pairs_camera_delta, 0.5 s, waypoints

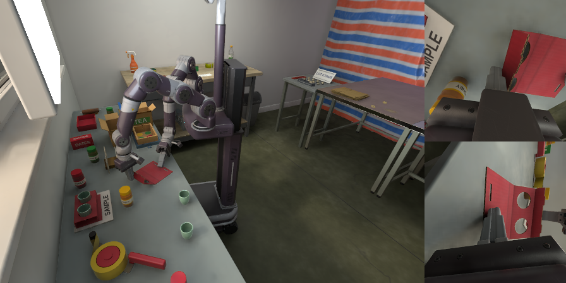R -286 131 1206, -14 88 -46, -5 -47 -88, 0. L -396 174 1055, -2 84 53, 58 -42 69, 0. Base. Camera 775, 2 -85 -53

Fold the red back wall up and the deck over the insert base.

R: position x=+1 y=+8 z=+6 rotation rx=+1.7 ry=+0.2 rz=-0.3 grip=+5 | L: position x=-11 y=+35 z=+5 rotation rx=-0.1 ry=-0.1 rz=+0.1
